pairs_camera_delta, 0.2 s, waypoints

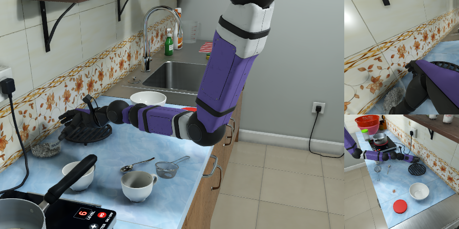R -373 47 1278, -84 54 -1, -26 -39 88, 93, tips 15 -27 114, 21 119 110, 4 120 114, -13 121 110, -29 115 87. Base. Camera 645, 2 -91 -40

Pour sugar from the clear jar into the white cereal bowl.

position x=-28 y=+17 z=+0 rotation rx=+0.1 ry=+0.2 rz=+0.2 thumb thumb_x=+0 thumb_y=+10 thumb_z=+5 index index_x=+0 index_y=-7 index_z=+5 middle middle_x=+0 middle_y=-5 middle_z=+4 ring ring_x=+0 ring_y=-6 ring_z=+4 little little_x=+1 little_y=-4 little_z=+4
